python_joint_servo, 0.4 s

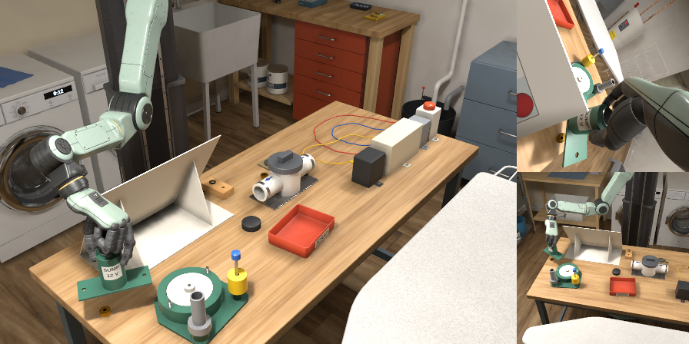R joints 48 26 79 38 -89 -94, 576 -361 1026, 22 -22 -95, 70 71 0, 32, tips 23 21 149, 24 91 150, 8 54 76, -14 51 67. Torso joints 832. Base. Camera 1539 -531 1819, -73 43 -53, 51 86 -1
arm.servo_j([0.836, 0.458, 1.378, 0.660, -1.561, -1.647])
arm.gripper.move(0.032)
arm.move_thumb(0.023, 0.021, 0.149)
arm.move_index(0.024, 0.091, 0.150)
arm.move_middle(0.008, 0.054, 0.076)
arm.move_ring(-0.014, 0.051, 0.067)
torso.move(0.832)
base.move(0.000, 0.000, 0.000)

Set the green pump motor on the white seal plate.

arm.servo_j([0.726, 0.469, 1.379, 0.703, -1.685, -1.778])
arm.gripper.move(0.017)
arm.move_thumb(0.026, 0.062, 0.137)
arm.move_index(0.026, 0.050, 0.137)
